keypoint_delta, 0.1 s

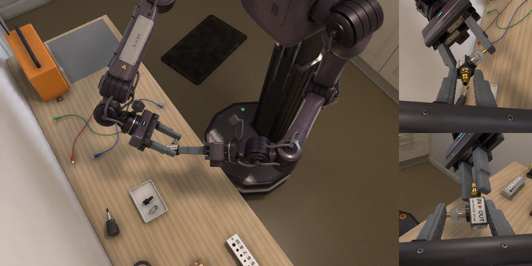R -69 914 437, 87 40 -29, -20 -26 -95, 54. L -36 905 415, -96 25 13, 28 86 42, 23. Camera 1088, 1 89 46, 100 -1 0

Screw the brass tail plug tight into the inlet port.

R500500500498497491501502509 L500501500493480490505519509
